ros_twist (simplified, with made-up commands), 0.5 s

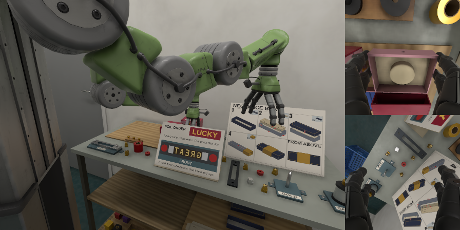R 636 37 279, 0 0 -100, 0 100 0, 126, tips 18 -74 147, 18 74 147, -18 74 147, -18 -74 147. L 514 395 85, -1 0 -100, -64 -77 1, 117, tips 18 67 147, 18 -66 147, -18 -66 147, -18 66 147. Base. Camera 142 -448 456, 27 92 -28, 96 -28 1

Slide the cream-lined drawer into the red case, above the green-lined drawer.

right_twist: {linear: {x: 0.000, y: 0.000, z: 0.000}, angular: {x: 0.00, y: 0.00, z: 0.00}}
right_gripper: {position: 0.126}
right_thumb: {thumb_x: 0.000, thumb_y: 0.000, thumb_z: 0.000}
right_index: {index_x: 0.000, index_y: 0.000, index_z: 0.000}
right_middle: {middle_x: 0.000, middle_y: 0.000, middle_z: 0.000}
right_ring: {ring_x: 0.000, ring_y: 0.000, ring_z: 0.000}
left_twist: {linear: {x: -0.001, y: 0.002, z: -0.011}, angular: {x: 0.00, y: 0.00, z: 0.01}}
left_gripper: {position: 0.102}
left_thumb: {thumb_x: 0.000, thumb_y: 0.000, thumb_z: 0.000}
left_index: {index_x: 0.000, index_y: 0.000, index_z: 0.000}
left_middle: {middle_x: 0.000, middle_y: 0.000, middle_z: 0.000}
left_ring: {ring_x: 0.000, ring_y: 0.000, ring_z: 0.000}
cmd_vel: {linear: {x: 0.000, y: 0.000}, angular: {z: 0.000}}
